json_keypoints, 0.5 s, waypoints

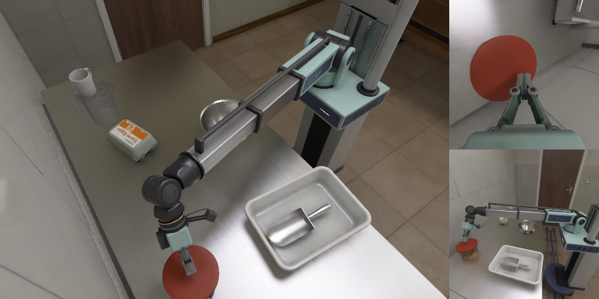R 926 375 175, 10 57 -82, 14 81 57, 0. Base. Camera 992 629 990, -35 -50 -79, -82 58 0
{"arm": {"points": [914.2, 307.6, 273.4, 925.0, 367.3, 169.4, 927.8, 383.5, 180.8]}, "base": [0.0, 0.0, 0.000]}

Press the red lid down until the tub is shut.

{"arm": {"points": [905.3, 239.1, 250.0, 914.2, 314.3, 153.6, 919.9, 346.1, 191.8]}, "base": [0.0, 0.1, 0.000]}
